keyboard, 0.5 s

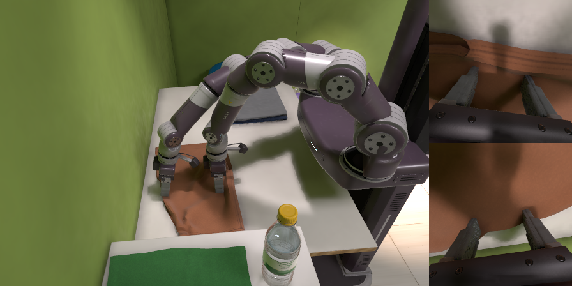R -212 757 681, -22 97 -1, 6 0 -100, 70. L -26 758 686, 0 100 0, 5 0 -100, 70. Base. Camera 776, -3 65 76, 100 5 0

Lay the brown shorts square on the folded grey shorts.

L> d7 w1
